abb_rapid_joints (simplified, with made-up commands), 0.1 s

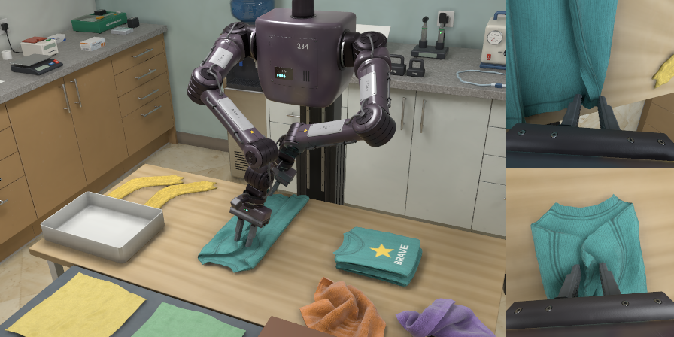R joints 82 -4 -117 65 -69 -13 -12, 519 -4 31, 22 -19 -95, -11 -98 17, 30. L joints 68 21 -120 118 -32 -33 -16, 222 -68 26, 0 -46 -89, -1 -89 46, 26. Torso joints 811. Base. Camera 1670 667 985, -77 -42 -47, -45 89 -5
T_ROB_R: MoveAbsJ [81.5,-4.0,-117.3,65.2,-68.9,-13.0,-12.5], v10, fine, tool0;
T_ROB_R: g_MoveTo 29.7;
T_ROB_L: MoveAbsJ [67.9,21.2,-119.9,118.0,-31.7,-33.0,-15.6], v10, fine, tool0;
T_ROB_L: g_MoveTo 25.9;
Set_torso [810.7];
Set_base [0.0,0.0,0.0];

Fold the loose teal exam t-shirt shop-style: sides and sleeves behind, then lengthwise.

T_ROB_R: MoveAbsJ [81.7,-3.3,-117.0,65.9,-68.5,-13.0,-12.5], v30, fine, tool0;
T_ROB_L: MoveAbsJ [68.2,20.0,-119.0,117.6,-35.0,-33.1,-12.9], v50, fine, tool0;
Set_base [0.1,0.0,0.0];
